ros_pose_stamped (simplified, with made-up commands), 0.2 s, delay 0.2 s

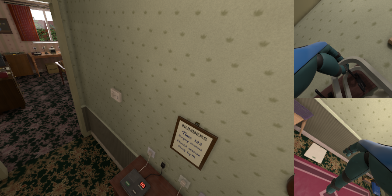R 211 -301 903, 0 -4 -100, 98 -19 0, 96, tips 15 -12 123, 21 106 124, 4 106 125. L 794 200 1694, 94 -10 -34, -34 3 -94, 0, tips 16 -46 123, 20 -53 125, 5 -40 121. Base. Camera -599 -702 1914, -65 -58 -50, -70 71 9
right_pose: {position: {x: 0.2107, y: -0.3010, z: 0.9034}, orientation: {x: 0.772, y: 0.635, z: -0.014, w: 0.014}}
right_gripper: {position: 0.0960}
right_thumb: {thumb_x: 0.0151, thumb_y: -0.0121, thumb_z: 0.1231}
right_index: {index_x: 0.0212, index_y: 0.1057, index_z: 0.1242}
right_middle: {middle_x: 0.0041, middle_y: 0.1063, middle_z: 0.1253}
left_pose: {position: {x: 0.7936, y: 0.1997, z: 1.6936}, orientation: {x: -0.549, y: 0.608, z: -0.426, w: 0.385}}
left_gripper: {position: 0.0000}
left_thumb: {thumb_x: 0.0163, thumb_y: -0.0458, thumb_z: 0.1226}
left_index: {index_x: 0.0204, index_y: -0.0533, index_z: 0.1254}
left_middle: {middle_x: 0.0051, middle_y: -0.0404, middle_z: 0.1213}
base: {forward: 0.0000, left: 0.0000, turn_left: 0.000}

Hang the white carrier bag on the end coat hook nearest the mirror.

right_pose: {position: {x: 0.2098, y: -0.3013, z: 0.9033}, orientation: {x: 0.772, y: 0.635, z: -0.014, w: 0.014}}
left_pose: {position: {x: 0.7920, y: 0.1990, z: 1.6764}, orientation: {x: -0.549, y: 0.608, z: -0.425, w: 0.385}}
left_thumb: {thumb_x: 0.0194, thumb_y: -0.0649, thumb_z: 0.1135}
left_index: {index_x: 0.0195, index_y: -0.0342, index_z: 0.1162}
left_middle: {middle_x: 0.0046, middle_y: -0.0386, middle_z: 0.1200}
base: {forward: 0.0001, left: 0.0000, turn_left: 0.000}
